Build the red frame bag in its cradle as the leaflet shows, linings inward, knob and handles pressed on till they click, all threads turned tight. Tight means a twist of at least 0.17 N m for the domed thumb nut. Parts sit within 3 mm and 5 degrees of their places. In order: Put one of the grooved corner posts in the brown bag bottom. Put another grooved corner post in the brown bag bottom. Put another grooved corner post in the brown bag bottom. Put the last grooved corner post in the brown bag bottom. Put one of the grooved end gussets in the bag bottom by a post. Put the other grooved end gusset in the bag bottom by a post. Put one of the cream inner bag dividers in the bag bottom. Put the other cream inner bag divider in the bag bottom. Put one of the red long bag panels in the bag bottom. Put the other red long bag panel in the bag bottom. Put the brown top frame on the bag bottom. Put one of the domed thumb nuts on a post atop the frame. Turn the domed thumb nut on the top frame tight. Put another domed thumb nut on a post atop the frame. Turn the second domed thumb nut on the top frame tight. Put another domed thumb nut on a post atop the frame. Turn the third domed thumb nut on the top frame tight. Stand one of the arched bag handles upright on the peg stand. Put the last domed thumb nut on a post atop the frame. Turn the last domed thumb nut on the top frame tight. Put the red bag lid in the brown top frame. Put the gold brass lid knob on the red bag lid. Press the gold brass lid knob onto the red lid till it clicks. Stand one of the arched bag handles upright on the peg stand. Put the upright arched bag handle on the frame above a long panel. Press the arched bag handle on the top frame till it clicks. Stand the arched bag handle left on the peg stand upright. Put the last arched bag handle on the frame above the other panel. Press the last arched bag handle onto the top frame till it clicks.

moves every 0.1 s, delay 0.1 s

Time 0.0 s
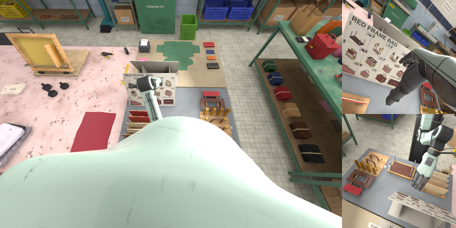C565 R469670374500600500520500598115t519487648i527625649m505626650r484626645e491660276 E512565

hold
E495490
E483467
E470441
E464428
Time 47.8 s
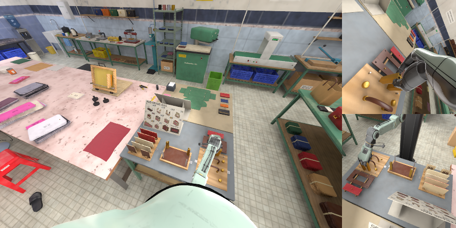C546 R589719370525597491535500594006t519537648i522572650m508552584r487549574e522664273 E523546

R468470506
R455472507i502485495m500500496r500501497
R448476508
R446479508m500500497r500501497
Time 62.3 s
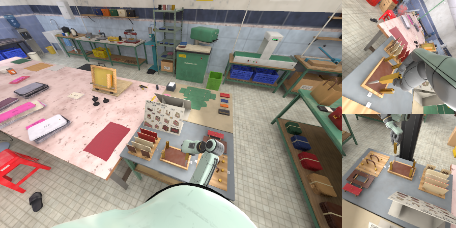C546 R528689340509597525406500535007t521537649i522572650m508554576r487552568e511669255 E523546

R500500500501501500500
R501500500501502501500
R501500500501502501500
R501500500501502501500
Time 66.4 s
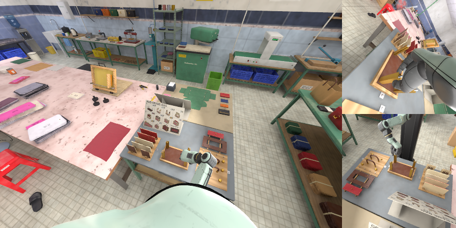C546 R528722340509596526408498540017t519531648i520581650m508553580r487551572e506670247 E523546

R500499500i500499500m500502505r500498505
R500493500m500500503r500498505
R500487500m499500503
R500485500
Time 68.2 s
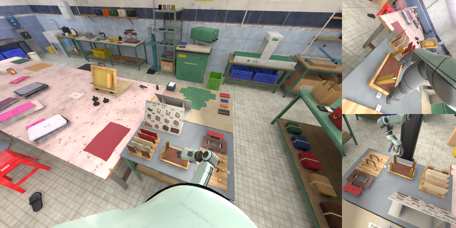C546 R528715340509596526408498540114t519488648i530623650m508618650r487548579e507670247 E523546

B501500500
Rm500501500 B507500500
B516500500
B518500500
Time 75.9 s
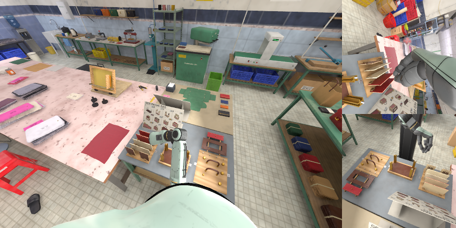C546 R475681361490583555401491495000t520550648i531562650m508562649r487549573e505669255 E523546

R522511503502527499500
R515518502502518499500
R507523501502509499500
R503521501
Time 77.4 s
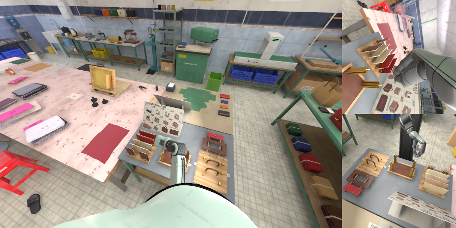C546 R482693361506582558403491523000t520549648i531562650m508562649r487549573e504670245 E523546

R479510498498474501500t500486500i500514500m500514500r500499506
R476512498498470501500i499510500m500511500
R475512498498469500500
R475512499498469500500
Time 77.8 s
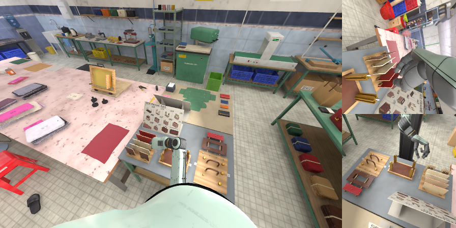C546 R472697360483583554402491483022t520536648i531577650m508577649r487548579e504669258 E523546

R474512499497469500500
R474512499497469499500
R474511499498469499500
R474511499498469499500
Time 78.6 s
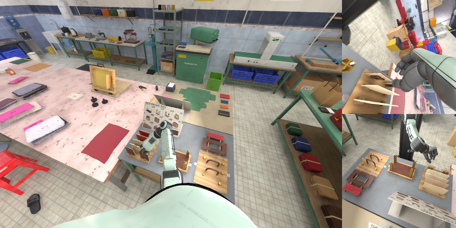C546 R448709358451586517454491412024t520535648i531578650m508578649r487548580e496655294 E523546

R489524500499487499500
R495523499500494499500
R499516499
R500509499
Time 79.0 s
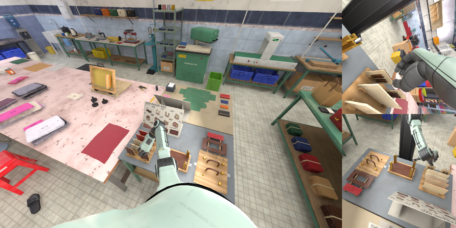C546 R443719357450586508470491405024t520535648i531578650m508578649r487548580e493650301 E523546

hold
R500501500
hold
hold
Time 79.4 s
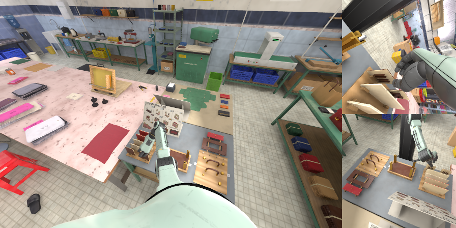C546 R443720357450586508470491405024t520535648i531578650m508578649r487548580e492650302 E523546

hold
hold
R501508501499499500500t500502500i500499500m500499500
R501516503499498500500t500504500i500496500m500496500
R500516503
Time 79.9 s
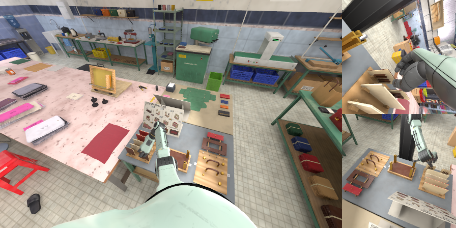C546 R444723358450586507471490405023t520536648i531577650m508578649r487548580e492648305 E523546

R500512501t500504500i500496500m500496500
R500506500t499503500i500496500m500496500
Rt499503500i500496500
Rt500503500i500496500m500496500
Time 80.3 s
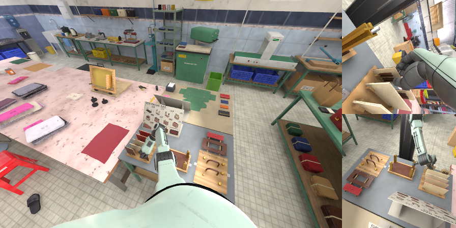C546 R444727358450586506471490405013t520540648i531572650m508572649r487548580e491646307 E523546

Rt500503500i500495500m500496500
R500501500t500504500i500495500
Ri500501500m500496501
Rt500504500i500501499m500496500
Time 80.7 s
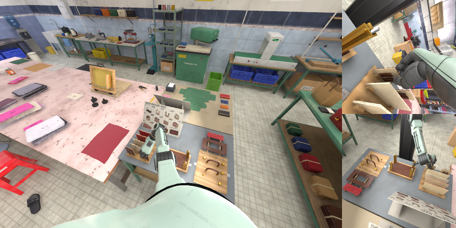C546 R444727358450586506471490405005t519544648i531568650m508568649r487548580e491646307 E523546

Rt500504500m500501500
R500500499t500504500
R499499498t500502499i500499500m500497499
R499497497t501506497i499495499m499492497r500500497
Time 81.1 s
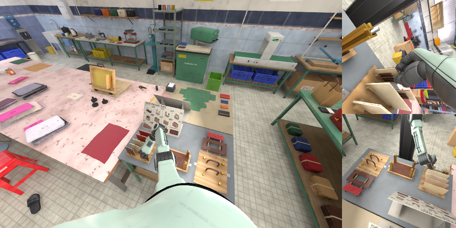C546 R443727358450586507471491405003t519547649i531570650m508569650r487548580e491647306 E523546

R499495496t501511495i498492498m499489496r500500496
R499492496t501513495
R499489498i499495498m500493497r500500496
R500486499
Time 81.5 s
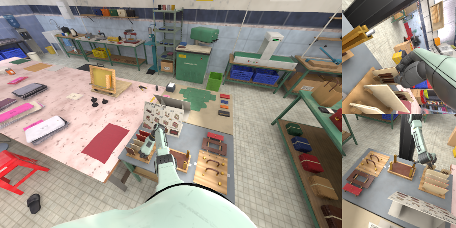C546 R443724357450586507471491405000t519547648i530567649m508566649r487548576e492649303 E523546

R500486499r500500497
R500491500r500501497
R500497500
Rr500501497
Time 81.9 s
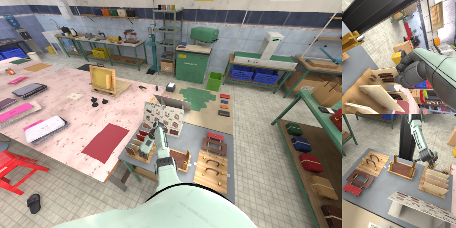C546 R443720356450586507471491405000t520547648i530567649m509566650r487549572e492650302 E523546

hold
R500498500r500501497
R500491500
R501484500500501500500
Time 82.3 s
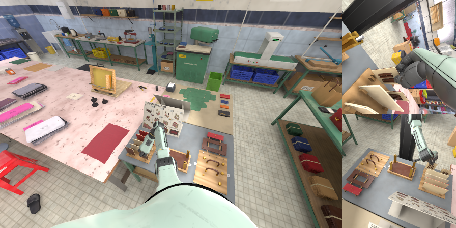C546 R443718356450586507471491405000t520547648i530567649m509566650r487550568e492651301 E523546

R506476500500506501500r500502499
R510470500500510501500
R514468500501514501500
R517468500501518501500
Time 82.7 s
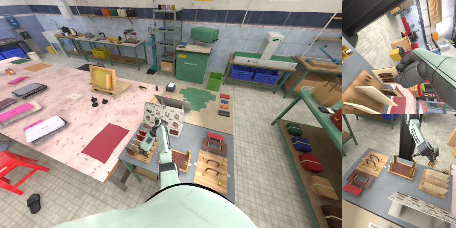C546 R447706357451586515458491410000t520547648i530567649m509566650r487552567e496656293 E523546

R519468500501521501500
R521468501501523501500
R523468501501525501500
R525471502501527501500
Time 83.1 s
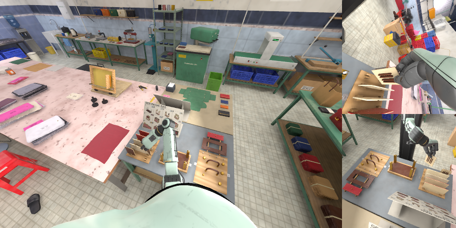C546 R456692358459585532430493429000t520547648i530567649m509566650r487552567e502663281 E523546

R526475502502529501500
R526479502502530501500
R526485502502530500500
R526491503502530500500
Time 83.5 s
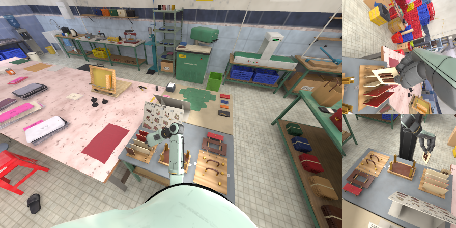C546 R469682359477584549406493467000t520547648i530567649m509566650r487552567e505667267 E523546

R526496503502530500500
R525502503502529499500
R524508503502528499500
R519514503502523499500
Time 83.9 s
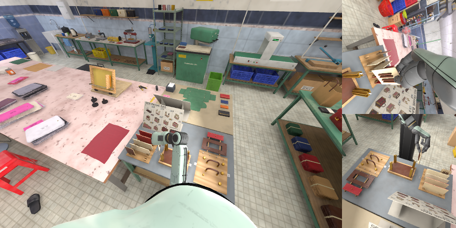C546 R481683361501583556401494510000t520547648i530567649m509566650r487552567e504670252 E523546

R511520502502513499500
R505521501501505499500
R501518500
R500511500
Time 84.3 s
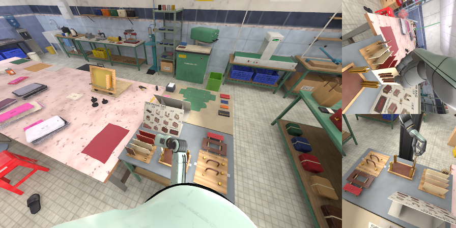C546 R484691361508583556403495522000t520547648i530567649m509566650r487552567e504670246 E523546

R500505500
hold
hold
hold
hold
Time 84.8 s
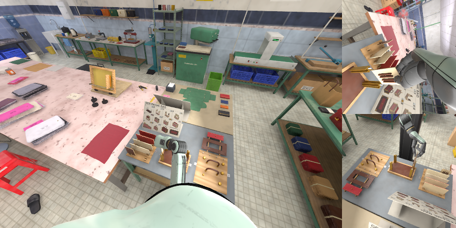C546 R484692361508582556403495522000t520547648i530567649m509566650r487552567e504670245 E523546

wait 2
R500502499500501499500
R499505500
R499507500
R499506499
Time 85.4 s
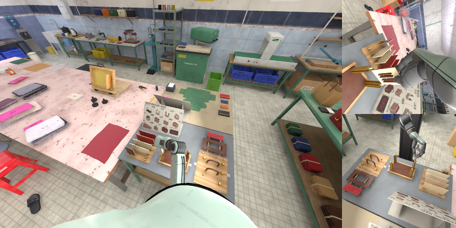C546 R484694361510582556403496523000t520547648i530567649m509566650r487552567e504670244 E523546

R499504498
R499503498
R500503499
R500504501499500500500
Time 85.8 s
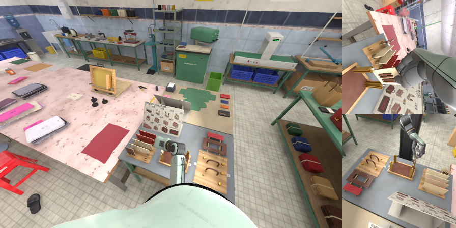C546 R484696361510582556403496523000t520547648i530568649m509566650r487552567e503670243 E523546

R501504502
R501503502499500500500
R500502501
hold
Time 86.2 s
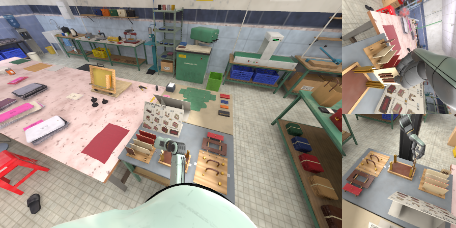C546 R484698361510583555403496523000t520547648i530568649m509566650r487552567e503670244 E523546

hold
R501505502498500501500
R502511504496500502500
R502515505496500502500
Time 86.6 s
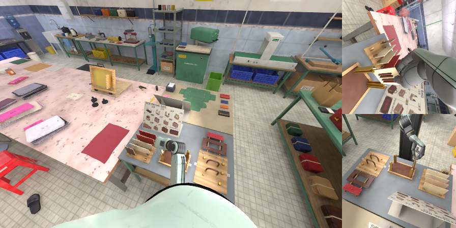C546 R484700362508585552403495523000t520547648i530568649m509566650r487552567e504670246 E523546

R502517504497500501500
R501522502
R500527500499500500500
R500530499
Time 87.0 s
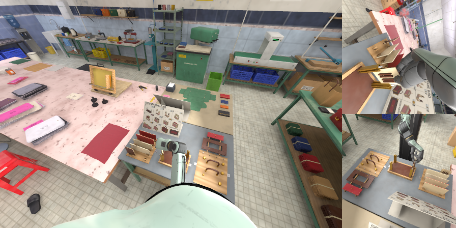C546 R485710363507587549403495523000t520547648i530567649m509566650r487552567e504670247 E523546

R500528499
R500522499
R500515500
R500511500
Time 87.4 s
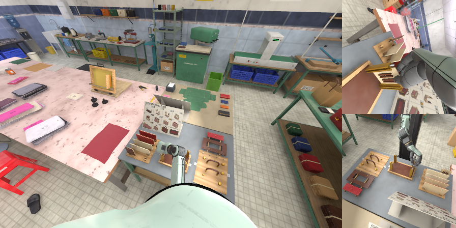C546 R484720363507587549403495523000t520547648i530567649m509566650r487552567e504670246 E523546

R500508500
R500504500
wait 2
R500501500t500506498i500498499m499497499
Rt501500500i500499500m500499500
Rt500499500i500501500m500501500
hold
